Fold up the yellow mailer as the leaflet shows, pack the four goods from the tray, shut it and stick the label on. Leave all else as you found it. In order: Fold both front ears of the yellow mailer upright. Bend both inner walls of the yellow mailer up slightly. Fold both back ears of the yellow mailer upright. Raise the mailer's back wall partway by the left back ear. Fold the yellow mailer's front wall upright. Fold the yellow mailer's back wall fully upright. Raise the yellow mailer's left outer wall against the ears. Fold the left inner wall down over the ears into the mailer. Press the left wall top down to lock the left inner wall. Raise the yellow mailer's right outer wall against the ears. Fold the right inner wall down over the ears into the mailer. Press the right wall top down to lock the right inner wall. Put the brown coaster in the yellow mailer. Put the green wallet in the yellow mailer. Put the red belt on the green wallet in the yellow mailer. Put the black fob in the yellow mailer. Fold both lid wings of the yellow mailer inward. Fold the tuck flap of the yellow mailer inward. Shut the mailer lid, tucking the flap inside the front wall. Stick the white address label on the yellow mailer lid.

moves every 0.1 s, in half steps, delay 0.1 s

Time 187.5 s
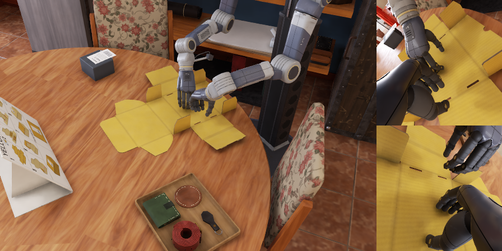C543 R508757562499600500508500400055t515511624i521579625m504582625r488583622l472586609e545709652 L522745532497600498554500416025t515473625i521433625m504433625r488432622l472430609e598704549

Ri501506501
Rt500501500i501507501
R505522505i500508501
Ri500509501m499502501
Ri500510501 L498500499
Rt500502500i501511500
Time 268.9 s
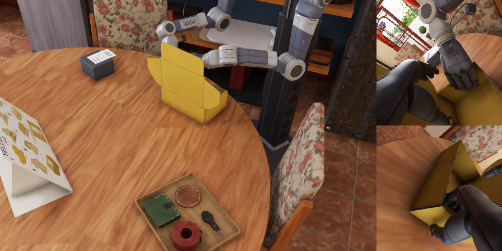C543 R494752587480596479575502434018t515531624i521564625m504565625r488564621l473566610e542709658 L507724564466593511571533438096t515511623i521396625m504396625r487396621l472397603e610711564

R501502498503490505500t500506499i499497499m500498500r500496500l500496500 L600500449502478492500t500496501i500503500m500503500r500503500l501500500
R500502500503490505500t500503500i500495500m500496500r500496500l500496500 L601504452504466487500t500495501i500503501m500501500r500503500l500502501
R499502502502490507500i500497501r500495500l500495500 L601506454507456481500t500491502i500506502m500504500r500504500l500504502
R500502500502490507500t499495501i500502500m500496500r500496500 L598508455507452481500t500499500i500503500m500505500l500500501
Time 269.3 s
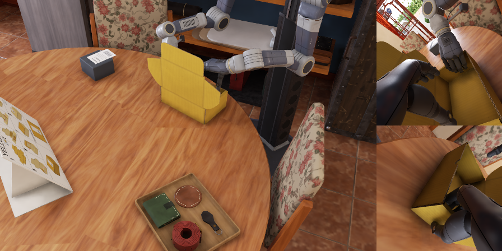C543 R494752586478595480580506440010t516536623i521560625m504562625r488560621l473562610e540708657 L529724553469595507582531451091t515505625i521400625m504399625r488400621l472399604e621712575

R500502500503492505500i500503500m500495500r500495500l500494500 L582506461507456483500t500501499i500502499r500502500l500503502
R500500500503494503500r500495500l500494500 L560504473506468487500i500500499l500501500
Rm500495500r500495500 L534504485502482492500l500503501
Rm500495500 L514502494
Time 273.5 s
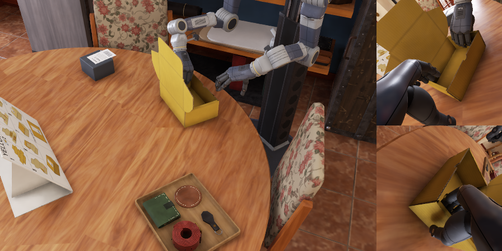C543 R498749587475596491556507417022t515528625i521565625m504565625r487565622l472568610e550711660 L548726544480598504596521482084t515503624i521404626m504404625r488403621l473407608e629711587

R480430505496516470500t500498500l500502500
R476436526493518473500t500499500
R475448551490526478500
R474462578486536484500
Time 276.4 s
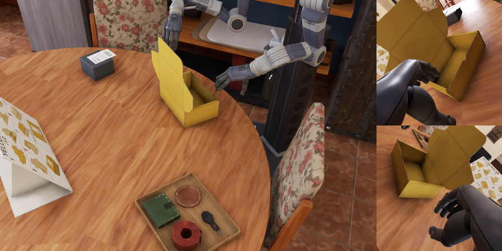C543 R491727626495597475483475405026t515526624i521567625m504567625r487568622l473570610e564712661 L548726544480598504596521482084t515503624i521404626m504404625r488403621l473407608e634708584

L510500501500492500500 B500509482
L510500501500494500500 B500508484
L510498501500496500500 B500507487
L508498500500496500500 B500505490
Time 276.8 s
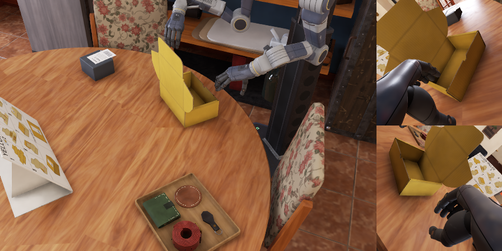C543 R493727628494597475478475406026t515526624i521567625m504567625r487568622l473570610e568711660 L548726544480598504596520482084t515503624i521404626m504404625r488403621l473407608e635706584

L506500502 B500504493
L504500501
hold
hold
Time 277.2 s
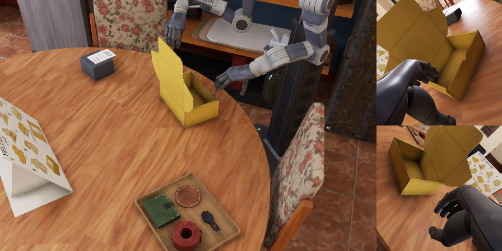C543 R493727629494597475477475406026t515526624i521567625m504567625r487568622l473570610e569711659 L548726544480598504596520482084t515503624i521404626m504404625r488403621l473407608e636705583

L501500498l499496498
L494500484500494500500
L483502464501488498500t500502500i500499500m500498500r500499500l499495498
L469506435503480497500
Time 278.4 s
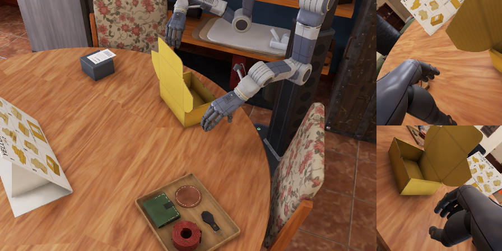C543 R493727629494597475477475406026t515526624i521567625m504567625r487568622l473570610e569711659 L531729495487599499589512543095t515508624i521398625m504399625r487398621l472399604e613712557

L467516384502450494500t500501500i500499500m500498500r500498500l500498499
L455522389502452494500t500501500
L448526391502454494500t500502499i500497499m500498500r500498500l500499499
L443530392502454494500
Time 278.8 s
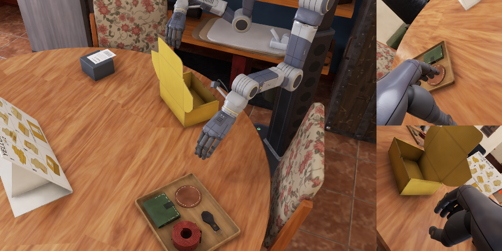C543 R493727629494597475477475406026t515526624i521567625m504567625r487568622l473570610e569711659 L523734469493600498568506573096t515510624i521397625m504397625r487396622l472397603e601708542

L445530395502454494500t500502499i500498499m500498500r500498500l500498499
L451526409501460496500
L459520424499468498500r500499500
L466518436499472498500i500499500m500499500r500499500
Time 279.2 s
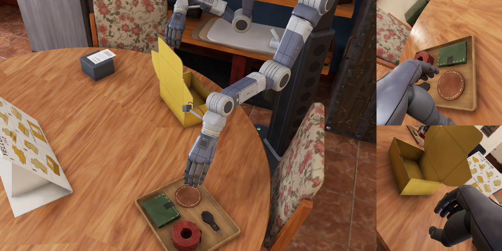C543 R493727629494597475477475406026t515526624i521567625m504567625r487568622l473570610e569711659 L512740448498600499542502591096t515511623i521395624m504395625r487394621l472396603e584697527

L473514449501478498500
L483510466501484498500
L494504486
L500500500
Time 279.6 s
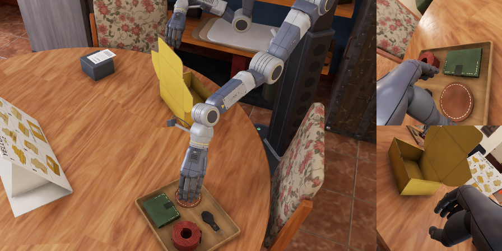C543 R493727629494597475477475406026t515526624i521567625m504567625r487568622l473570610e570711659 L506743438500600500528500596096t515512623i521394624m504394625r487393621l472395602e572681517

hold
hold
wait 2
L501498504
hold
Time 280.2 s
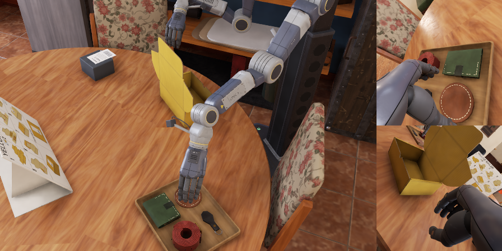C543 R493727629494597475477475406026t515526624i521567625m504567625r487568622l473570610e570711659 L506743438500600499528501596096t515512623i521394624m504394625r487393621l472395602e572680516

L503496503
hold
hold
L501498502
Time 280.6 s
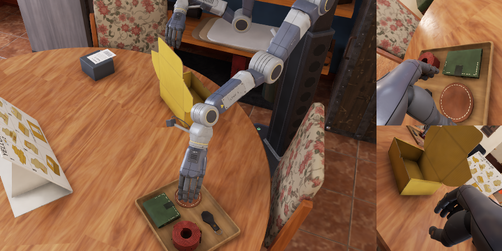C543 R493727629494597475477475406026t515526624i521567625m504567625r487568622l473570610e570711659 L506743438500600499528501596096t515512623i521394624m504394625r487393621l472395602e572681517

hold
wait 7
R503500503 L503498505 B501501500
R504500507 L506498508 B502502500
R505498510 L507498510 B503503500
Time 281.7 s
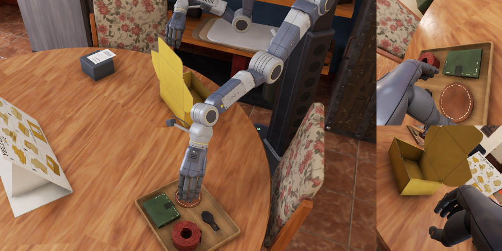C543 R493727629494597475477475406026t515526624i521567625m504567625r487568622l473570610e570711659 L506742438500600499528501596096t515512623i521394624m504394625r487393621l472395602e572681517

R507498512 L507500512 B504504500
R508500515 L508498515 B506505500
R510500517 L511498520 B508507500
R513498520 L512498522 B509508500
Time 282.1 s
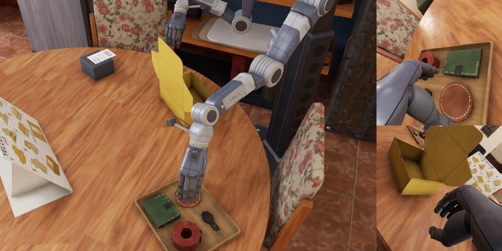C543 R493727629494597475477475406026t515526624i521567625m504567625r487568622l473570610e569711657 L506742438500600499528501596096t515512623i521394624m504394625r487393621l472395602e573685517

R514498523 L512500522 B509508500
R514498525 L514500525 B510509500
R515500529 L515498529 B511510501
R515500529 L516498530 B512510501
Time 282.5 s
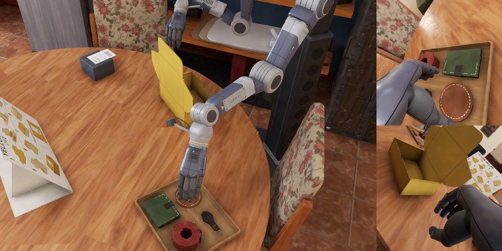C543 R493727629493597475477474406026t515526624i521567625m504567625r487568622l473570610e568712652 L506742438500600499528501596096t515512623i521394624m504394625r487393621l472395602e574691516

R515500527 L517500528 B512510500
R516500530 L515500529 B512510500
R516500532 L514498531 B512511500
R516498530 L516498530 B512511500
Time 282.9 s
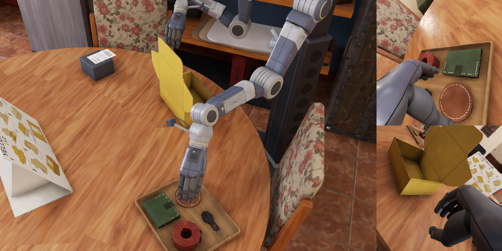C543 R493727629493597475477475406026t515526624i521567625m504567625r487568622l473570610e566712646 L506743438500600499528501596096t515512623i521394624m504394625r487393621l472395602e574696515

R517498528 L515498527 B511510500
R516498525 L515500527 B511509501
R513500527 L513498527 B510509501
R512500524 L512498524 B509509500
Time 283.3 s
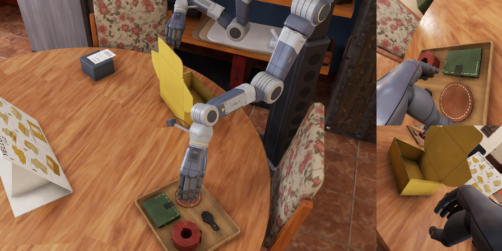C543 R493727629493597475477475406026t515526624i521567625m504567625r487568622l473570610e563712640 L506742438500600499528501596096t515512623i521394624m504394625r487393621l472395602e575700514

R510500522 L510498522 B508508500
R511498520 L512498518 B508507500
R510498515 L510498515 B507505500
R507500512 L506500514 B505504500
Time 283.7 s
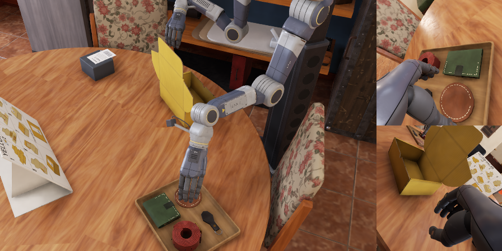C543 R493727629493597475477475406026t515526624i521567625m504567625r487568622l473570610e561712635 L506742438500600499528501596096t515512623i521394624m504394625r487393621l472395602e576703512

R505500510 L505498510 B503503500
R504500507 L505496505 B502502500
hold
hold
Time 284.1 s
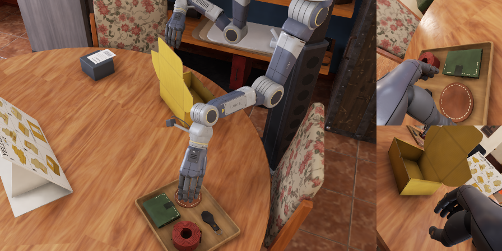C543 R493727629494597475477475406026t515526624i521567625m504567625r487568622l473570610e560712633 L506742438500600499528501596096t515512623i521394624m504394625r487393621l472395602e576704512

hold
hold
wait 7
L502510501
L504524501
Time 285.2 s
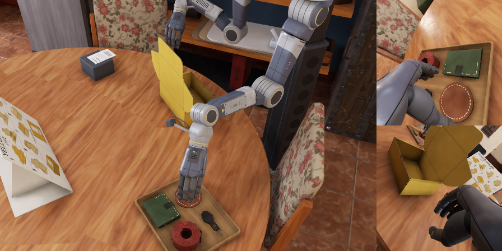C543 R493727629494597475477475406026t515526624i521567625m504567625r487568622l473570610e560712633 L506742438500600499528501596096t515512623i521394624m504394625r487393621l472395602e576704511

L504538501
L504544501
L502538501
L502528501
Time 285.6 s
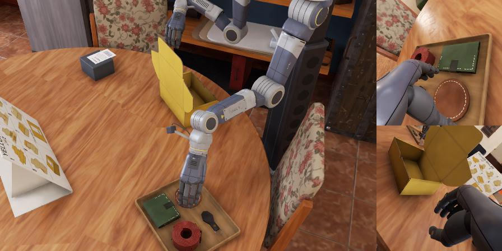C543 R493727629494597475477475406026t515526624i521567625m504567625r487568622l473570610e560712633 L506751438500600499528501596096t515512623i521394624m504394625r487393621l472395602e577704512

L502520501
L502518501
L502512501
L502506501
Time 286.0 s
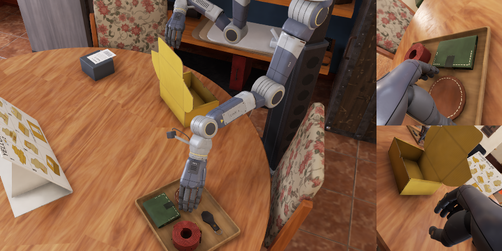C543 R493727629494597475477475406026t515526624i521567625m504567625r487568622l473570610e560712633 L506756438500600499528501596096t515512623i521394624m504394625r487393621l472395602e577704512

hold
hold
Lt500490502i500504501m500504500r500505500l500503502
Lt500482502i500512501m500512500r500512500l500509505
Li500513501m500512500r500512500
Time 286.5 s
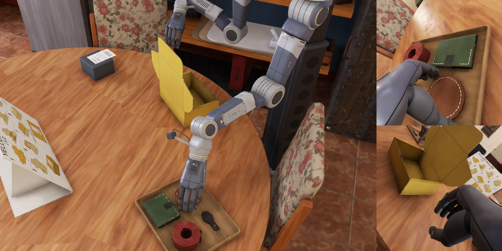C543 R493727629494597475477475406026t515526624i521567625m504567625r487568622l473570610e560712633 L506756438500600499528501596096t515510623i521395625m504395625r487394621l472396602e577704512

Lt500488500i500512500m500512500r500512500l500509504
Lt500499500i499500500m500499500r500504500l500504502
Lt501493500i500503500m500503500r500504500l500504502
Lt501492501i500503501r500502500
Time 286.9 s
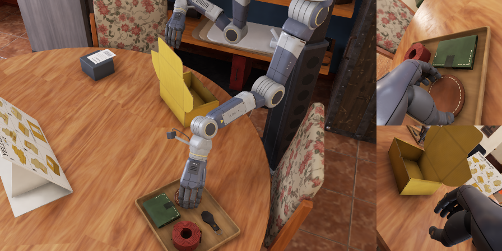C543 R493727629494597475477475406026t515526624i521567625m504567625r487568622l473570610e560712633 L506756438500600499528501596073t515495625i521408626m504406625r487409622l472407608e577704512

Lt501488500i500508500m500506500r500505500l501505501
L502500501t501489500
Lt501488499i500507500
Lt501486499i500508500m500506500
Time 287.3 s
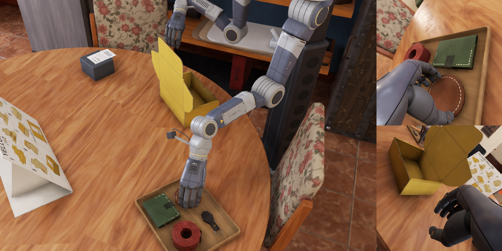C543 R493727629494597475477475406026t515526624i521567625m504567625r487568622l473570610e560712633 L506756438500600499528501596071t515493625i521409625m504407625r487413621l473412609e577704512

L502500501t501486499
Lt500485499i500505500
L502498501
hold
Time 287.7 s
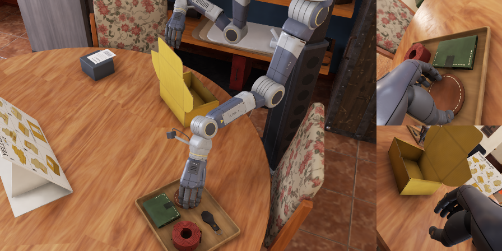C543 R493727629494597475477475406026t515526624i521567625m504567625r487568622l473570610e560712633 L506756438500600499528501596067t515491625i521414625m504404626r487413622l473412609e577704512

L502496501
L502492501
L502482501
L502470501
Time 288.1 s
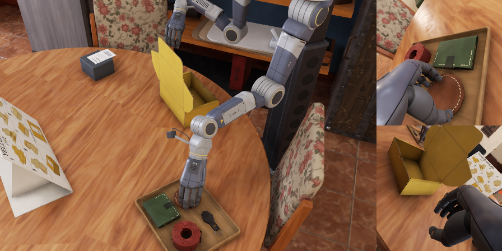C543 R493727629494597475477475406026t515526624i521567625m504567625r487568622l473570610e560712633 L506755438500600499528501596065t515489625i521417625m503403626r487413622l473412609e577704512

L502454501
L501442502
L499448502
L502464501
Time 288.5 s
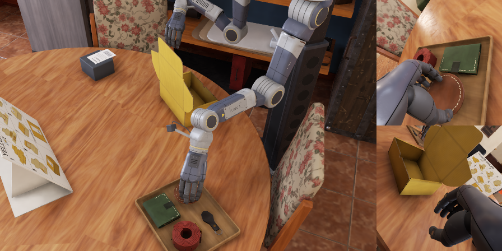C543 R493727629494597475477475406026t515526624i521567625m504567625r487568622l473570610e560712633 L506746438500600499528501596064t515489625i521417626m503402626r487413622l473412609e576704512

L502482501
L502492501
L502498501
hold
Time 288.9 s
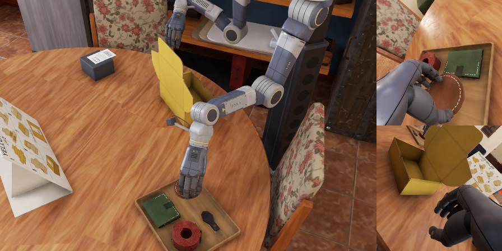C543 R493727629494597475477475406026t515526624i521567625m504567625r487568622l473570610e560712633 L506741438500600499528501596064t515489625i521417626m503402626r487413622l473412609e576704512

hold
hold
hold
L502500499
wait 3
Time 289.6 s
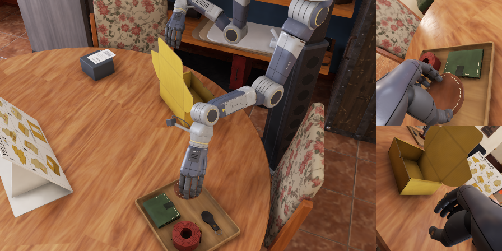C543 R493727629494597475477475406026t515526624i521567625m504567625r487568622l473570610e560712633 L506742438500600499528501596064t515489625i521417626m503402626r487413622l473412609e576704512

L508492517500506500500
L519488535500514500500
L533482559500524500500
L543476581500532500500
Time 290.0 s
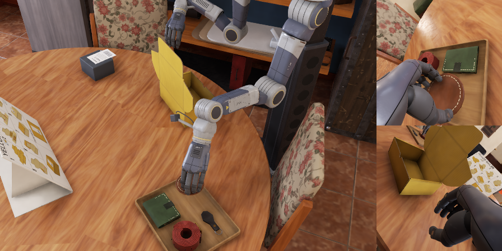C543 R493727629494597475477475406026t515526624i521567625m504567625r487568622l473570610e560712633 L509740442500600499535501594064t515489625i521417626m503402626r487413622l473412609e578705514

L550472595500538500500
L552470600500542500500
L552470600500542500500
L552472600502542501500
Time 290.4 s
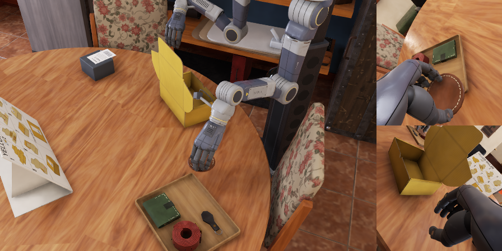C543 R493727629494597475477475406026t515526624i521567625m504567625r487568622l473570610e560712633 L520734463499600498560502580064t515489625i521417626m503402626r487413622l473412609e593711526

L548474601502542501500
L543476604501542498500
L535482610501546498500
L526490613502548499500
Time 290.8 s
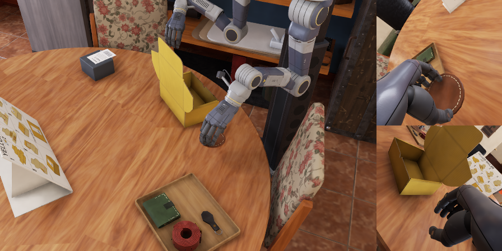C543 R493727629494597475477475406026t515526624i521567625m504567625r487568622l473570610e560712633 L529728485499600498582502558064t515489625i521417626m503402626r487413622l473412609e607712538

L517494615502548501500
L511496615502548501500
L501500613501544498500
L488502609501540498500
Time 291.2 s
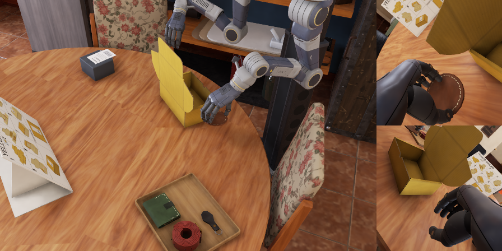C543 R493727629494597475477475406026t515526624i521567625m504567625r487568622l473570610e560712633 L533727510499600499597502525064t515489625i521417626m503402626r487413622l473412609e620709547

L468508603502536501500
L453512599502530501500
L443514596502528501500
L443518592500526500500
